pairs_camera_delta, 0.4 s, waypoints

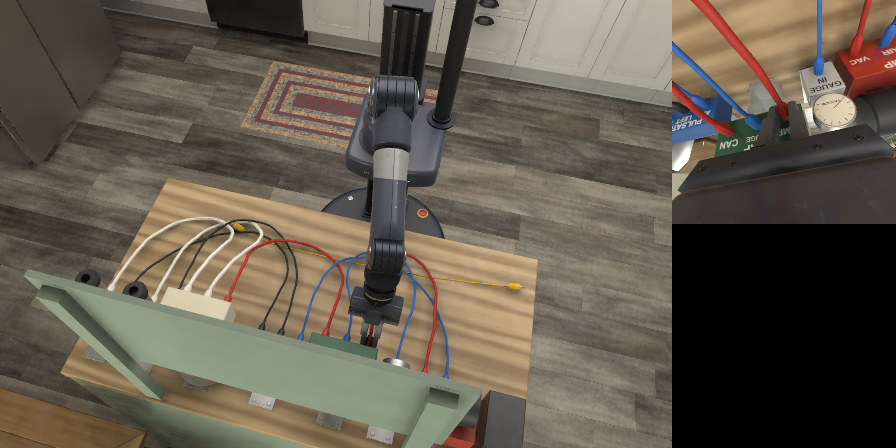R 75 261 1209, -12 87 47, 97 21 -14, 15. Base. Camera 1288, -1 -54 -84

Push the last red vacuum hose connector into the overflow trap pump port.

position x=-4 y=+12 z=-8 rotation rx=-0.7 ry=+0.0 rz=+0.1 grip=-15 | base forward=+0 left=+0 turn_left=+0.0
